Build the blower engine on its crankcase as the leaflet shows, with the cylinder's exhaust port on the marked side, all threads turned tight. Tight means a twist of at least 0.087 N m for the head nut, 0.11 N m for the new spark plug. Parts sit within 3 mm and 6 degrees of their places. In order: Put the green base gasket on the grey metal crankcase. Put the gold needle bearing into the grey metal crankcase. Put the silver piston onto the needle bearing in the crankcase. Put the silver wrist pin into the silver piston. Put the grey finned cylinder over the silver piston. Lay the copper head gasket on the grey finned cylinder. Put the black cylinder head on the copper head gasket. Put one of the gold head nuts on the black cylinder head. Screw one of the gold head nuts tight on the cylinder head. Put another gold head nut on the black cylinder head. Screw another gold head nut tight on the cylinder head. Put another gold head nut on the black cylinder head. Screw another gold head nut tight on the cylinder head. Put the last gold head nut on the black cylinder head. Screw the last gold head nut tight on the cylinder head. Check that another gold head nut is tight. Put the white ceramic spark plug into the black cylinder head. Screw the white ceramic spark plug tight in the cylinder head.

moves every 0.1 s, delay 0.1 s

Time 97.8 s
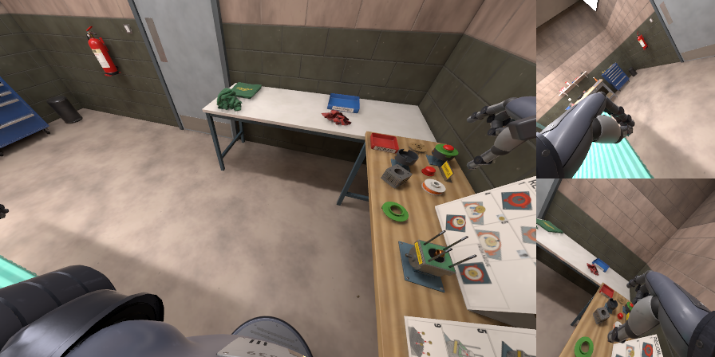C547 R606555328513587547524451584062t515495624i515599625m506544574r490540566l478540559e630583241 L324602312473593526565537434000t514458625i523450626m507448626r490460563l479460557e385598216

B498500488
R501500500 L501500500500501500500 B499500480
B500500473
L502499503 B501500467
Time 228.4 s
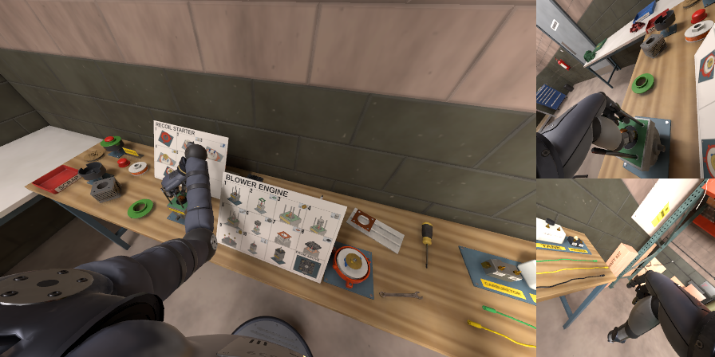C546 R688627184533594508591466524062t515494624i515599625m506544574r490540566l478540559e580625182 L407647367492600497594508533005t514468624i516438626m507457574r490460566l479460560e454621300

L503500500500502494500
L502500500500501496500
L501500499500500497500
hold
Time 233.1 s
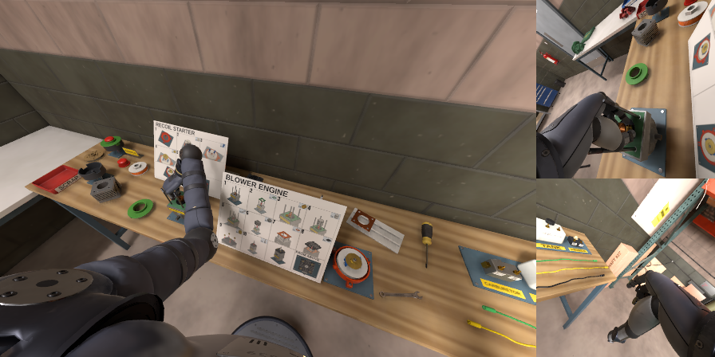C546 R688627184533594508591466524062t515494624i515599625m506544574r490540566l478540559e580625183 L409651366505600497595497531006t516468624i515438626m506456571r490459563l478460557e454621300

L500500500m500500502r500500502
Lt498502500
Lr500501501l501501501
Lm500500501
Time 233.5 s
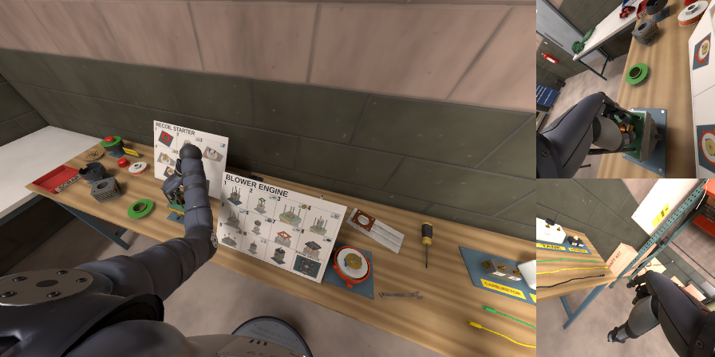C546 R688627184533594508591466524062t515494624i515599625m506544574r490540566l478540559e580625183 L409651366505600497595497531008t515470625i516438626m506456573r490459566l478460559e454620300

Lt499501500
Lt499500500
hold
L501498500501502501500
L501496500501504502500t499500500
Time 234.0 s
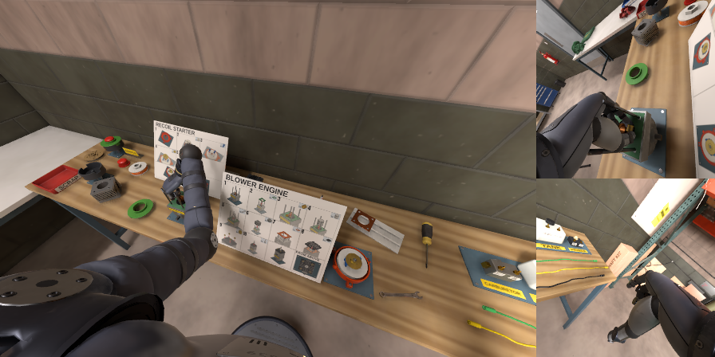C546 R688627184533594508591466524062t515494624i515599625m506544574r490540566l478540559e580625183 L409651366505600497595497531008t515470624i516438626m506456574r490460566l479461560e454620300

L501495500501505503500t499500500
L501493500502504504500t499500500
L501495500502500505500
L499497499502496506500
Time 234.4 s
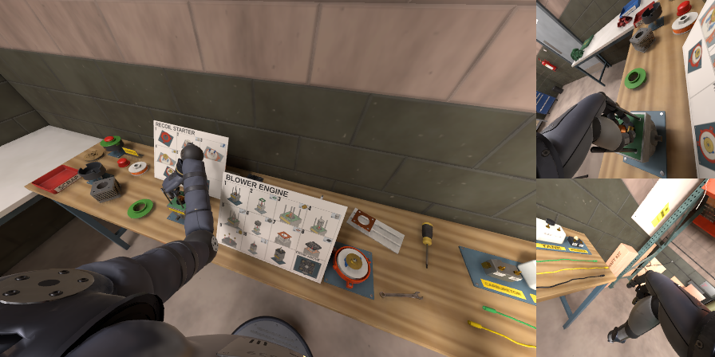C546 R688627184533594508591466524062t515494624i515599625m506544574r490540566l478540559e581625182 L409649367500600498597501526007t515469624i516438626m506456574r490460566l479461560e455622299

L498498500502495506500
L497499501502494506500
L497500501502494506500t499500500
L496500501501496505500t501500500
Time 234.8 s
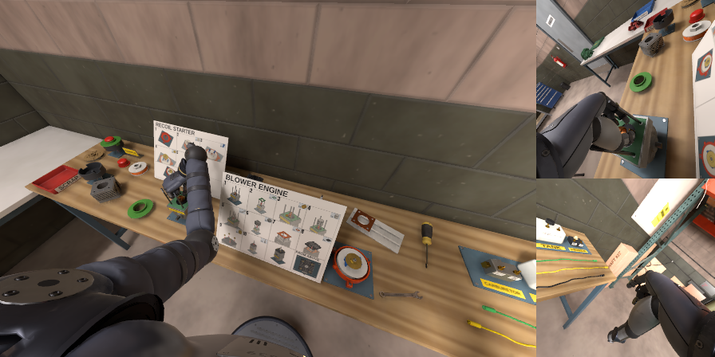C546 R688627184533594508591466524062t515494624i515599625m506544574r490540566l478540559e580625183 L407649367491600500594508534007t514469624i516438626m506456574r490460566l479461560e455621299

L497501501501499503500
L497502501501501502500
L498503500500502501500
L499503500500502502500
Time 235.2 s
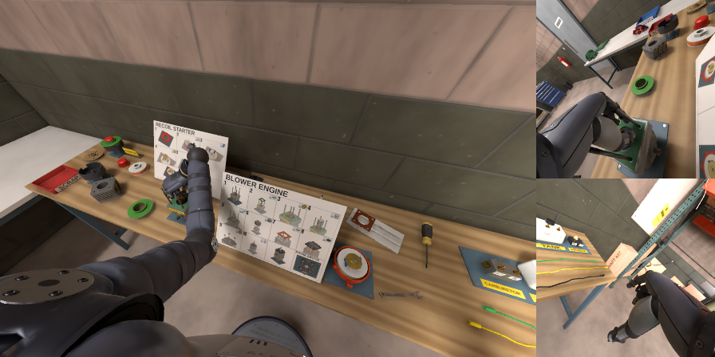C546 R688627184533594508591466524062t515494624i515599625m506544574r490540566l478540559e580625183 L406649368487599501593512535007t515469624i516438626m506456574r490460566l479461560e455622299

L499502499499500503500
L499501499498499503500
L498500499498498503500
L498500498498498503500
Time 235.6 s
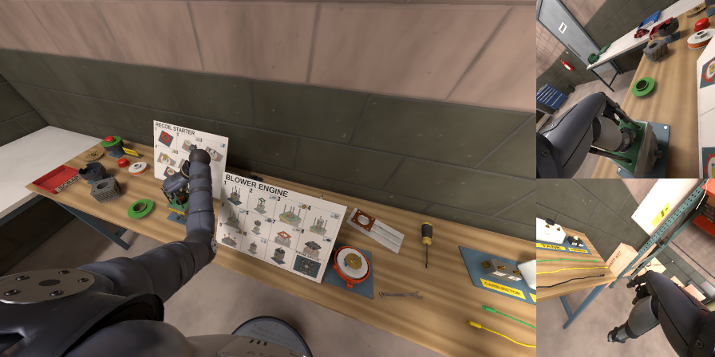C546 R688627184533594508591466524062t515494624i515599625m506544574r490540566l478540559e580625183 L405650367483598499592516535007t515469624i516438626m506456574r490460566l479461560e454622298

L498500498498498503500t499499500
L499500499498497502500
L499500499498497502500
L499500498498498502500
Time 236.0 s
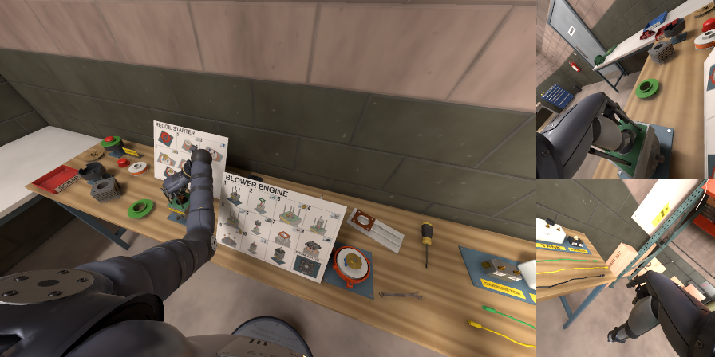C546 R688627184533594508591466524062t515494624i515599625m506544574r490540566l478540559e580625183 L404650367479598496590521538007t517469625i516438626m506456574r490460566l479461560e454621300

Lt497499500
L499500499t496499499
hold
L500500499t495499499
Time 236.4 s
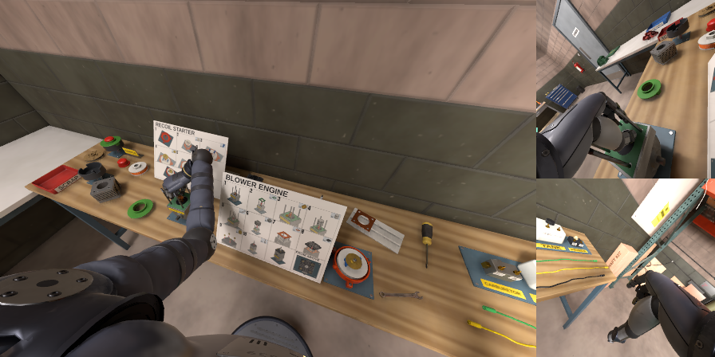C546 R688627184533594508591466524062t515494624i515599625m506544574r490540566l478540559e580625182 L404650366478597494589523539007t517469625i516438626m506456574r490460566l479461560e453621300

hold
Lt495499500
L501499499t494502500i499497500
L501497499t494503500
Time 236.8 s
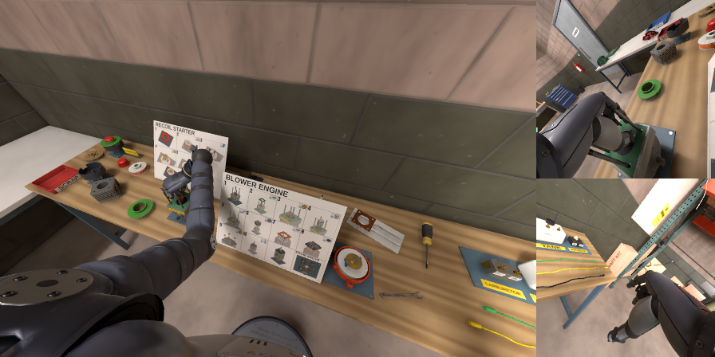C546 R688627184533594508591466524062t515494624i515599625m506544574r490540566l478540559e580625182 L404650366477597494589523539006t517468624i515438626m506456574r490460566l479461560e453620300

L500495499t494504500
L500495499t494502499i500499500
L501496498500501499500
L501497498500502497500
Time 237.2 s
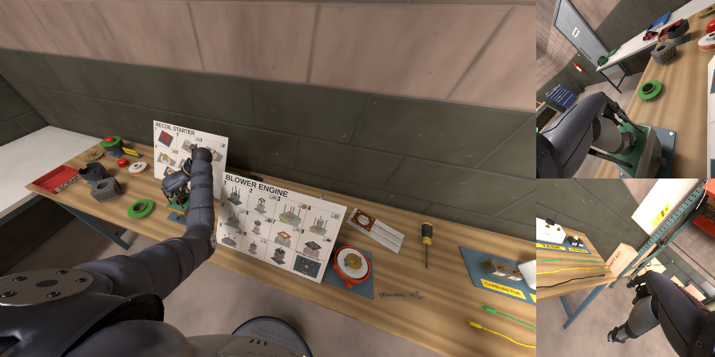C546 R688627184533594508591466524062t515494624i515599625m506544574r490540566l478540559e580625182 L404648366478597494589523539013t513474624i515435626m506456574r490460566l479461560e453620301

L502499500500502496500t502499500
L503500500501503495500t504499501
L503499500501504494500
L504499500501504493500
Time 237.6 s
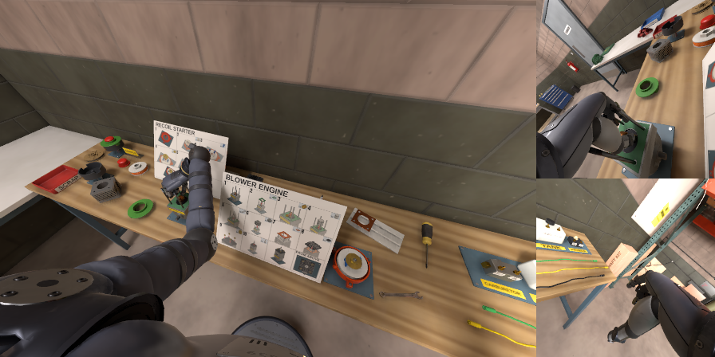C546 R688627184533594508591466524062t515494624i515599625m506544574r490540566l478540559e580625182 L405648366484599496592516535011t513472624i515435626m506456574r490460566l479461560e454621300

L504499500501504493500
L503499500501504494500
L502499500500503495500
L502500500500502496500
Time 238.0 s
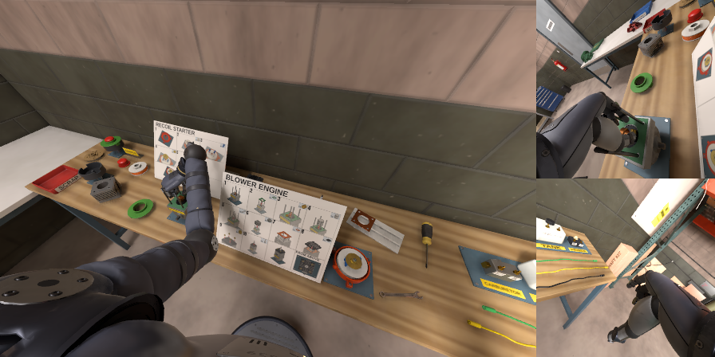C546 R688627184533594508591466524062t515494624i515599625m506544574r490540566l478540559e580625183 L407647366494600497595507530010t515471625i515435626m506456574r490460566l479461560e455621299

L502499500500501497500
L502499499t500501499
hold
hold
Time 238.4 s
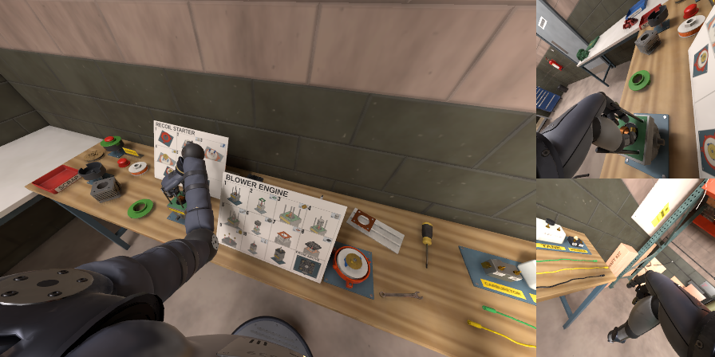C546 R688627184533594508591466524062t515494624i515599625m506544574r490540566l478540559e581625182 L408647366497600497596503529010t516471624i515435626m506456574r490460566l479461560e455621300

hold
hold
Lt498502501
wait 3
L500489499i500499500
L500477499t498510499i500490500
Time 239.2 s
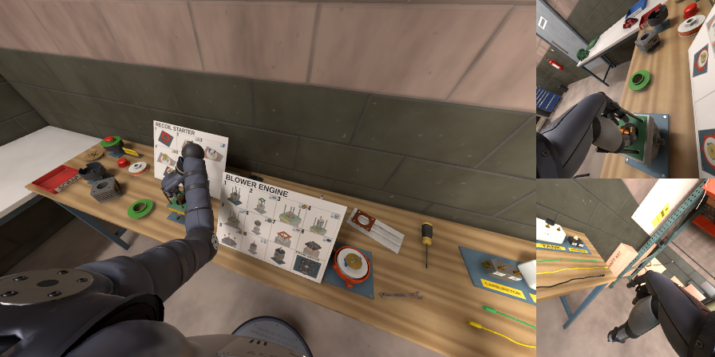C546 R688627184533594508591466524062t515494624i515599625m506544574r490540566l478540559e580625182 L408647366498600497596503529012t516473625i515435626m506456574r490460566l479461560e455621300

L501468499t498517499i500485500
L500466499500501500500t499518499
L498472501498504499500t498515499
L496481504494508498500
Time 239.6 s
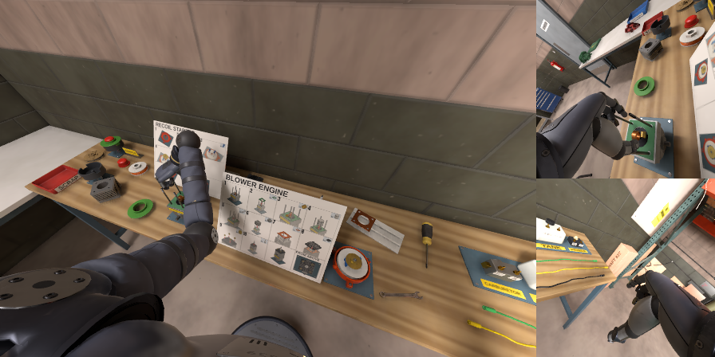C546 R688627184533594508591466524062t515494624i515599625m506544574r490540566l478540559e580625182 L408633366498600497596503528034t516488624i515421626m506456574r490460566l479461560e454618303

L492490507490513496500t498504499
L489498510486518495500t498501500
L488501511485520494500t501494501
L489503511485519494500t501493501
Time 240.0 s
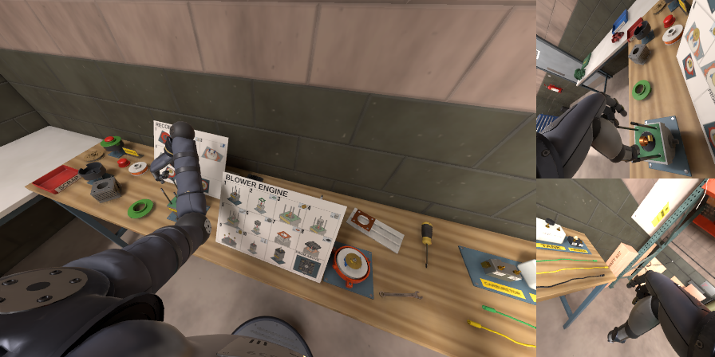C546 R688627184533594509591466524062t515494624i515599625m506544574r490540566l478540559e580625183 L404630369501598479600500506040t513494623i515420626m506456574r490460566l479461560e449614308

L491506508489514496500t502493501
L494510505493509497500t501496500
L498516502496505498500
L499522500
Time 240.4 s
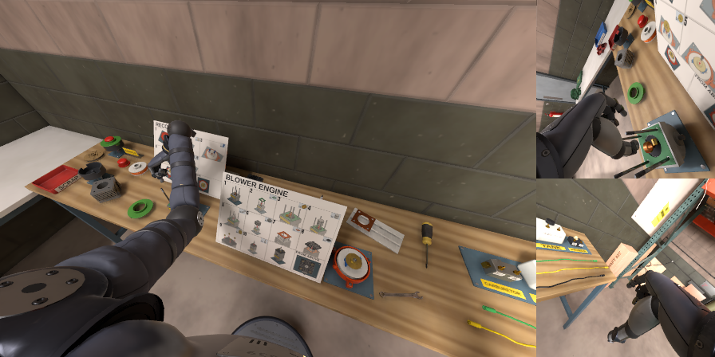C546 R688627184533594509591466524062t515494624i515599625m506544574r490540566l478540559e580625183 L401633372502593464599493487033t515486624i515420626m506456574r490460566l479461560e444610312

L500527500500501500500
L500527500
L500524500
L500520500
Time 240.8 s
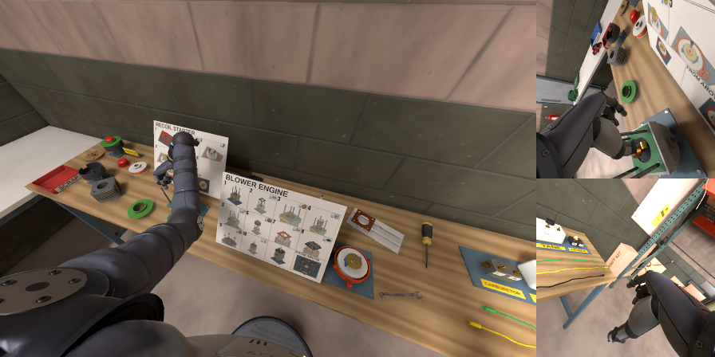C546 R688627184533594508591466524062t515494624i515599625m506544574r490540566l478540559e580625183 L401645372502593463599492486032t515486624i515420626m506456574r490460566l479461560e444613309

L500512500
hold
hold
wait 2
L502503500
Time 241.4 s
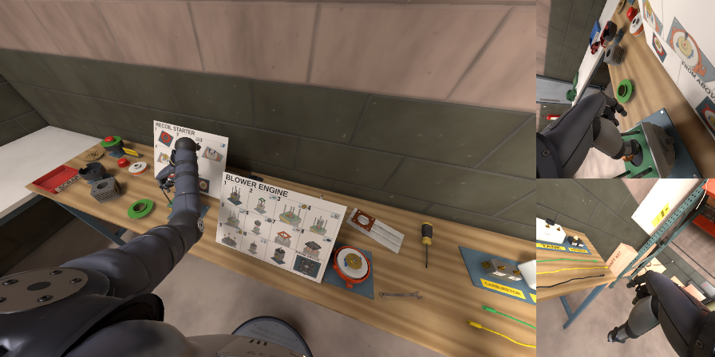C546 R688627184533594508591466524062t515494624i515599625m506544574r490540566l478540559e580625183 L401649372502593463599493486032t515486624i515420626m506456574r490460566l479461560e444614308

L503507499
L502506499
L501503499
L500502498
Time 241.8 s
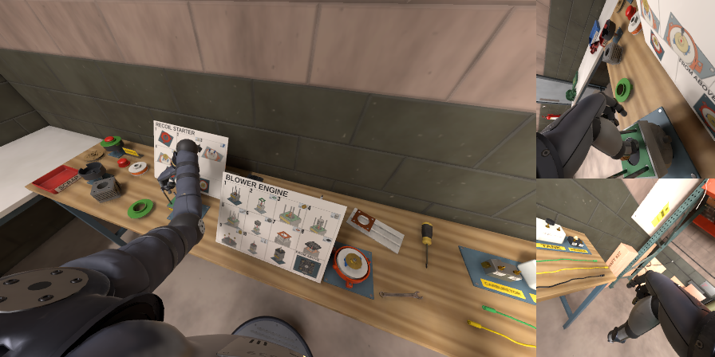C546 R688627184533594508591466524062t515494624i515599625m506544574r490540566l478540559e580625183 L402651371502593463599493486032t515486624i515420626m506456574r490460566l479461560e445614308

hold
hold
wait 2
L499500499
hold
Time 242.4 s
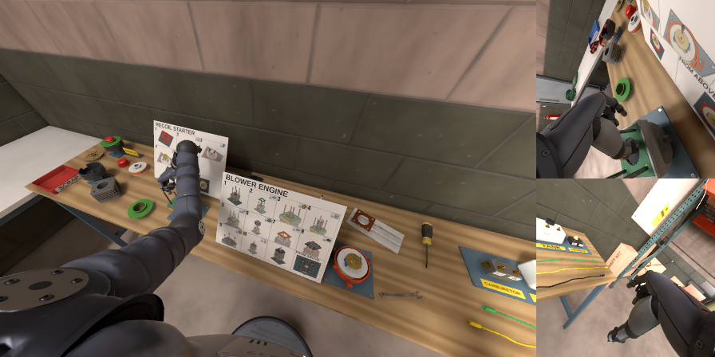C546 R688627184533594508591466524062t515494624i515599625m506544574r490540566l478540559e580625183 L402651371502593463599492486032t515486624i515420626m506456574r490460566l479461560e445615307

hold
L499500499
hold
L499500500
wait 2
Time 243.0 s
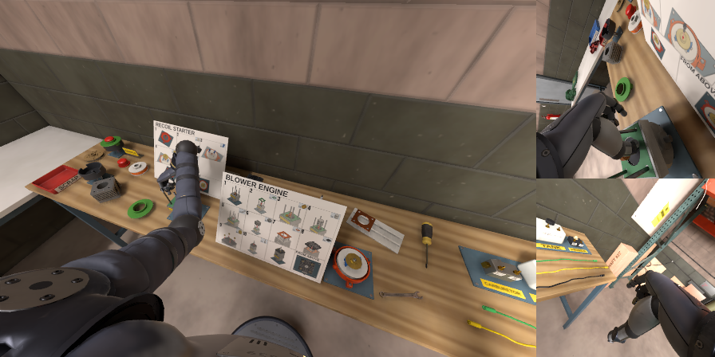C546 R688627184533594508591466524062t515494624i515599625m506544574r490540566l478540559e580625183 L401651371502593463599492486033t516486624i515420626m506456574r490460566l479461560e445615307

Lt499499501
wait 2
L499500500t499499500
L497500500
L496500500
L496500500t498499499
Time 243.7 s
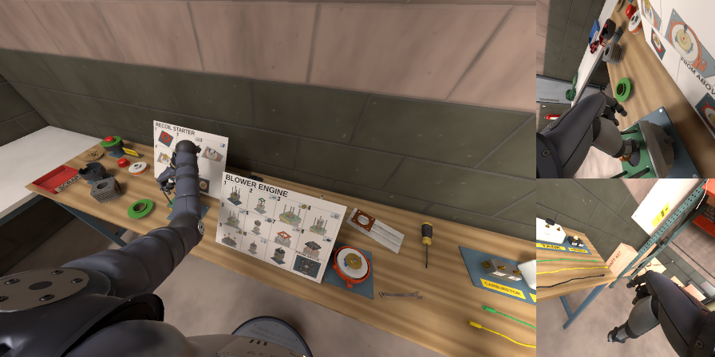C546 R688627184533594508591466524062t515494624i515599625m506544574r490540566l478540559e580625183 L401651371502593463599492486033t516486625i515420626m506456574r490460566l479461560e444615307

L497501499
L497501499
hold
hold
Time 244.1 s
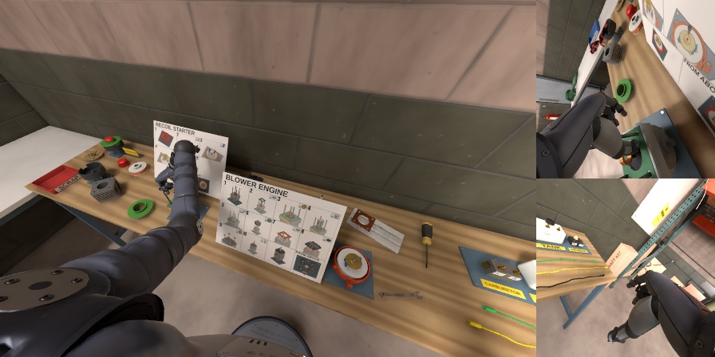C546 R688627184533594508591466524062t515494624i515599625m506544574r490540566l478540559e580625183 L399651371502593464599492486032t515485624i515420626m506456574r490460566l479461560e444615307

hold
hold
L500499501t498501500
L500497502
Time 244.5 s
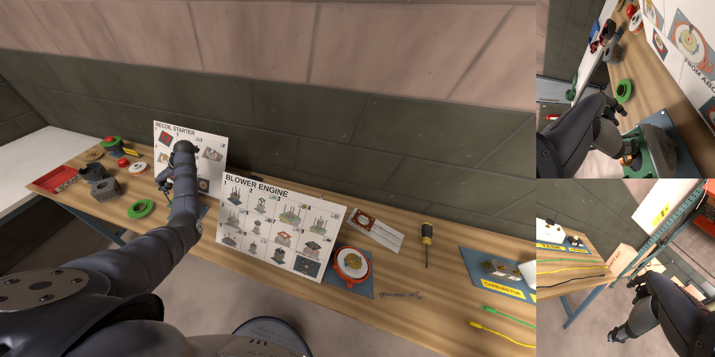C546 R688627184533594508591466524062t515494624i515599625m506544574r490540566l478540559e580625183 L399651371502593463599492486031t515485624i515420626m506456574r490460566l479461560e444615307

L501493502t499501500
L502489501t501500500
L502484501
L501481500
